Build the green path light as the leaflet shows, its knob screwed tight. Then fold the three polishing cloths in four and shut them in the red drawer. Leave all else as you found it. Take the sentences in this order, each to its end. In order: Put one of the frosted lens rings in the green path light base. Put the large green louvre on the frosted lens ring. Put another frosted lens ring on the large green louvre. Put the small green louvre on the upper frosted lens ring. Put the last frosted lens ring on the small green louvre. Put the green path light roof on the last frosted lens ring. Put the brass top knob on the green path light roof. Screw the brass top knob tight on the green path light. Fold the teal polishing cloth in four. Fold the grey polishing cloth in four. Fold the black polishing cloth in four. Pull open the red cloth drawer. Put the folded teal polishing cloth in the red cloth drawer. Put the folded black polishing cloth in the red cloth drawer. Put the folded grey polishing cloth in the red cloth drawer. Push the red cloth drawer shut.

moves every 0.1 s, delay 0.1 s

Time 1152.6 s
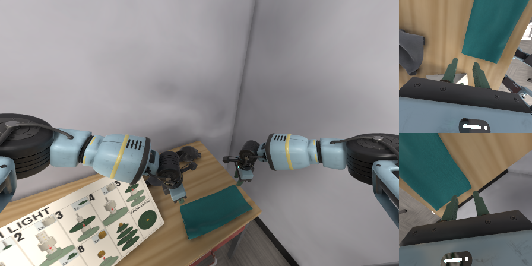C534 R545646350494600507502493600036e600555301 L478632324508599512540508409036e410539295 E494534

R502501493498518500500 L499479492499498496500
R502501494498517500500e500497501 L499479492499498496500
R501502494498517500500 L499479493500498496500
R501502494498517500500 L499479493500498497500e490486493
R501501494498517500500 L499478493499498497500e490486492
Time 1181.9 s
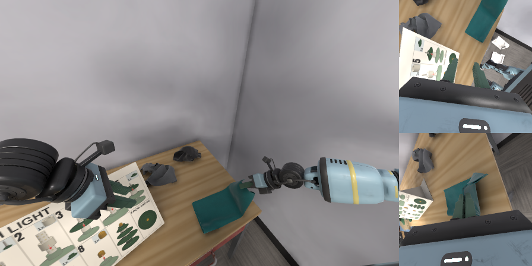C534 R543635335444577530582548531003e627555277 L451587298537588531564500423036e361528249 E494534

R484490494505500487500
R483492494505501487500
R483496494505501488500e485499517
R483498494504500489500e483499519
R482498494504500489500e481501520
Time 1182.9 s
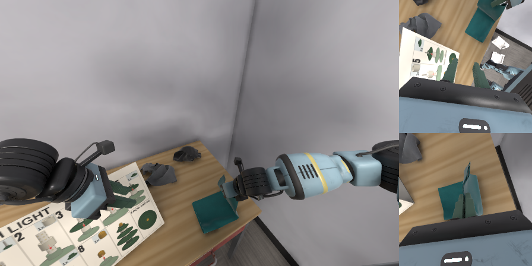C534 R524632328480588544594503535003e607556297 L451587298537588531564500423036e361528249 E494534

R482508493503500491500e467506519
R483507493503501490500e465505517
R483508492504501490500e463506516
R484509494504500491500
R487513494502500493500
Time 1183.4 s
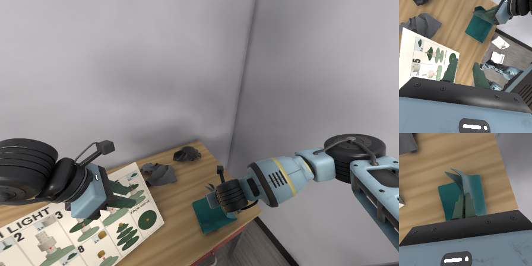C534 R515637324496587550593484534003e588559306 L451587298537588531564500423036e361528249 E494534

R488512495502500494500
R489513495502500494500
R489513495502500494500
R488513496503500494500
R491509497502500495500
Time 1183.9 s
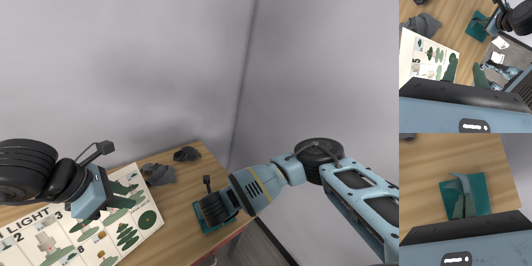C534 R508644322506584553590473533003e574565309 L451586298537588531564500423036e361528249 E494534

hold
hold
hold
hold
hold
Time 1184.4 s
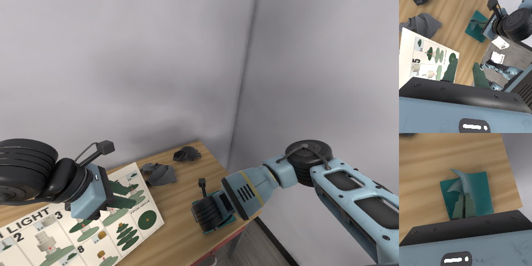C534 R507644321507584554590471533003e572566309 L451586298537588531564500423036e361528249 E494534

hold
hold
hold
hold
hold
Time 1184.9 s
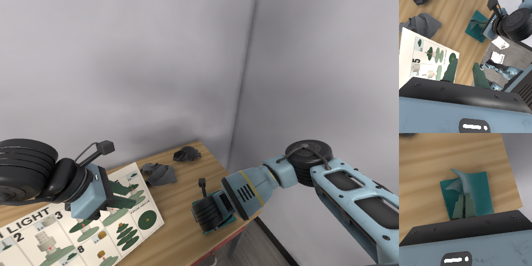C534 R507644321507584554590471533003e572566309 L451586298537588531564500423036e361528249 E494534

hold
hold
R497504499501500498500
R495507498502500496500
R493508497502499495500
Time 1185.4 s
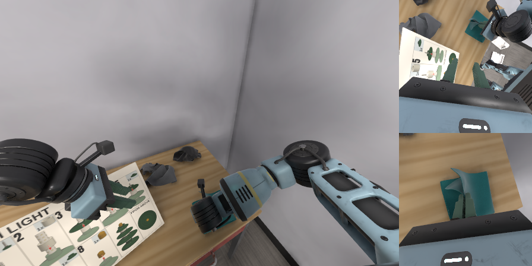C534 R506646321510583555589468533003e569567309 L451586298537588531564500423036e361528249 E494534

R493507497502499494500
R493507497502500495500
R494508498502500495500
R495508498502500495500
R496507498502500496500
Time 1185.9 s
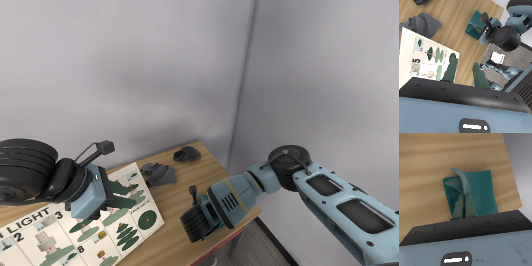C534 R503650320517580558585458532003e559571308 L451586298537588531564500423036e361528249 E494534

R496507498501500496500
R496507499501500496500
R496507499502500496500
R496507498502500496500
hold
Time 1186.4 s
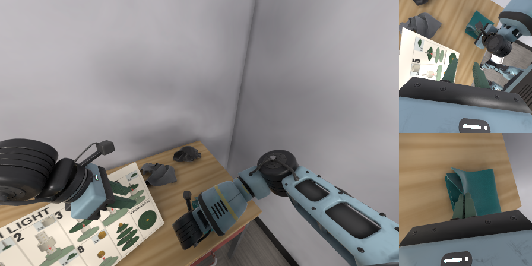C534 R500654319523576560582451531003e553575307 L451586298537588531564500423036e361528249 E494534

hold
hold
hold
hold
R499502500500500499500e495499500
R499504500500500498500
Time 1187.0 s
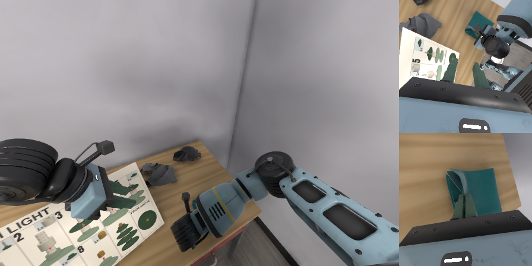C534 R500654319524576560581451531003e551575307 L451586298537588531564500423036e361528249 E494534

R499505500
R499505500501500499500
R499504500501500498500
R499503499500500498511
R499502499
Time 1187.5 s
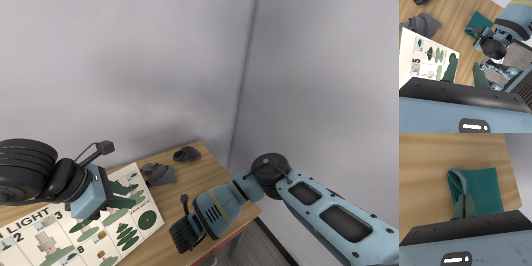C534 R500657319526575561580448530003e549576306 L451586297537588531564500423036e361528249 E494534

hold
hold
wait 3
R499499499
R497497497
R496496496
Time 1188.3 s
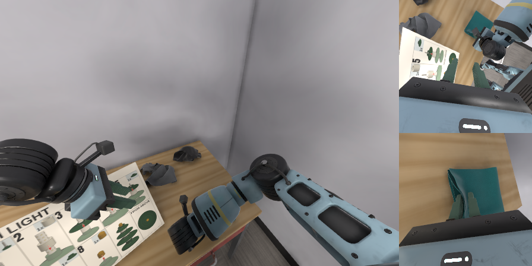C534 R499657318526575561580448530014e548576306 L451586297537588531564500423036e361528249 E494534

R497496496
R496496496
R495494495
R495494494
R495494493
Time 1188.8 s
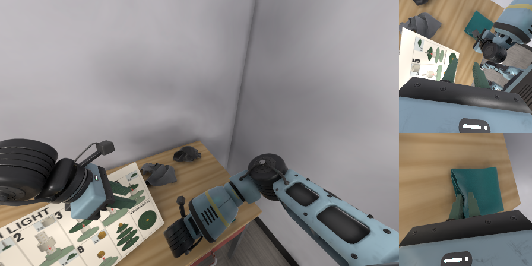C534 R497654315526575561580448530014e546576306 L451586297537588531564500423036e361528249 E494534

R495494494
R495493494500501501506
R497489496497501505500
R499485498493501509509
R500483499492502510500
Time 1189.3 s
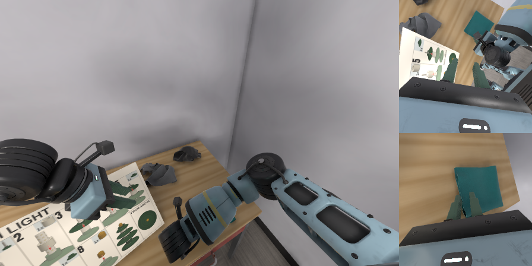C534 R495649313523578558582453531025e550573307 L451586297537588531564500423036e361528249 E494534

R499482499492502511505
R498482499491502511500
R499484499492501510500
R500490499495500506500
hold
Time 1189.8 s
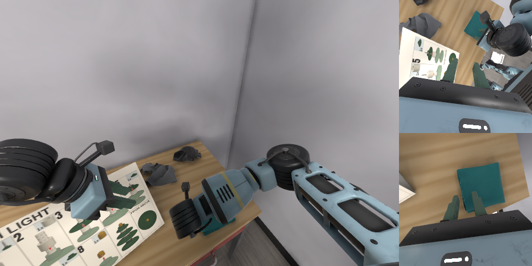C534 R494640312508589545590474534030e561569309 L451586297537588531564500423036e361528249 E494534

R499500500
hold
hold
hold
R512494511500500502503 L508509503499502502503
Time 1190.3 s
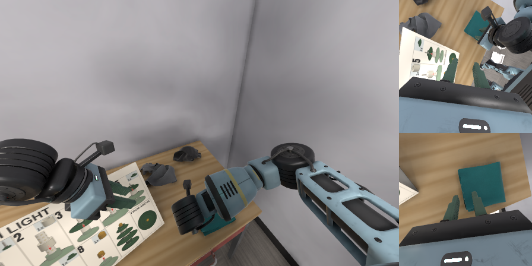C534 R494640312508589544591475534030e561569309 L451586297537588531564500423036e361528249 E494534

R524489523500499504504e537484501 L516518506497503504507
R530487529500498506500e545481499 L520522508496503505500
R529486528500497506500 L520522509497504505503
R527486526500497505500 L518522507497504505500
R527485527500497505504 L517521506497504504504
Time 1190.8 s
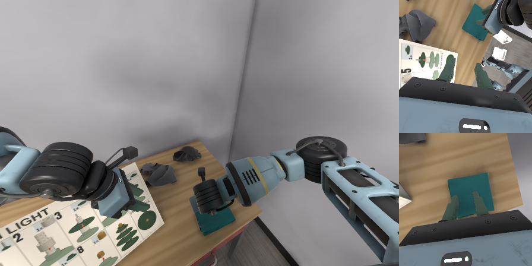C534 R507634324499590544591483537034e583560307 L460596301532592524559500419046e372525266 E494534

R528486527500498505500 L518521507497503504500
R528487527500498505500 L519521508497503505503e528500528
R528487527500498505500 L519521508497504505500e529501526
R528486527500498505505 L518521507497504504504e528505524
R527487526500497505500 L517522507497504504500
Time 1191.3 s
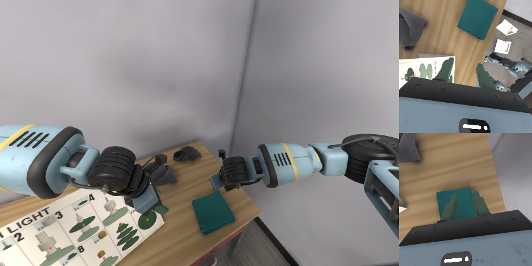C534 R522626339488589544591492541043e603554299 L470608305525596516553500415057e388527282 E494534

R527486526500497505500 L517521508497504505503
R528485527500498505500e522489485 L518520508497503505500
R527487527500498505500 L519521508497503504500
R517489527502497504500 L520526508498503504500
R507489528503496503503 L521531509498503505500
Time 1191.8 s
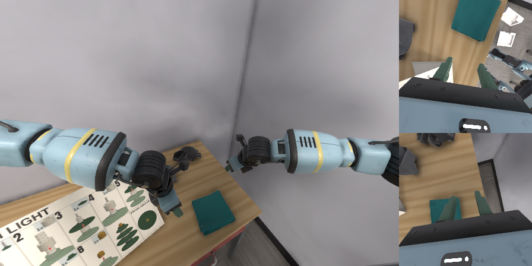C534 R537619354478587543589500546043e614550292 L480620309517598509548499412060e404534292 E494534

R503490528504496502500 L522533510498503505500
R502490528505496502500 L522533510498503504500e537520513
R503491528505496503500 L522533509498503504500
R503490528505497503500 L522533510498503505500
R503490527504497503500 L522533510498503505500
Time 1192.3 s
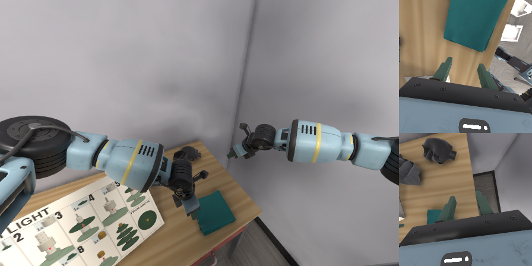C534 R539613369470582548585500552046e612551293 L493639314509600504543500410060e424547299 E494534

R502489528505496503500 L522533510499503504500
R503490528505496502500 L522533509499503504500
R502491526504496502500e492499506 L521530509498503504500
R501494516503498502500 L513518506499502503500
hold
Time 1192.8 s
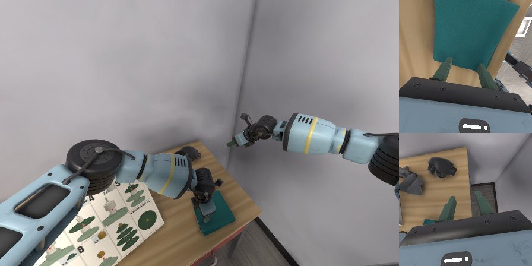C534 R540608383463577552581500558046e608551296 L504656318500600499537499407060e442561298 E494534

hold
hold
L500501500
L500502500
L500503500
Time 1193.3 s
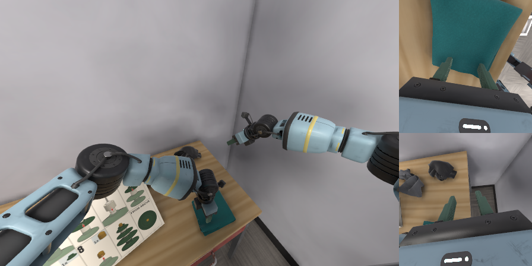C534 R540608384462576553581500558046e608551296 L504656319500600500537500407060e442561299 E494534

L500504500
L500505500
L500505501
L500504501
L500504500
